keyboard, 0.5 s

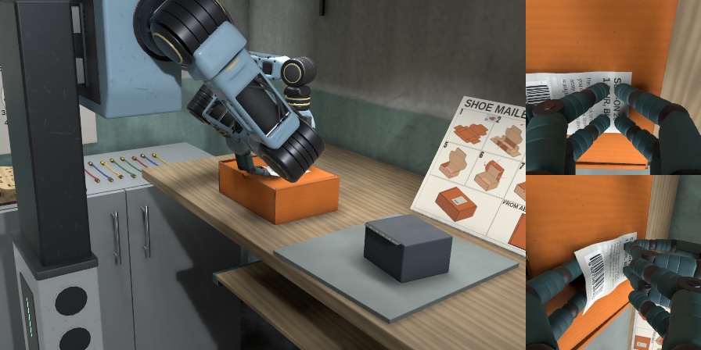R 22 386 1326, 63 66 41, 54 -75 38, 41, tips 18 -34 129, 19 23 131, -19 24 130, -19 -33 130. L 85 406 1367, -1 100 0, 84 1 55, 4, tips 18 9 131, 19 -12 131, -19 -11 131, -19 9 131. Base. Camera 1376, 0 31 95, 100 -1 0

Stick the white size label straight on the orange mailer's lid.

R> x28 thumb 0 10 3 index 0 -1 0 middle 0 0 1 ring 0 12 2 L> r1 s1 z7 thumb 1 3 0 ring 0 1 0
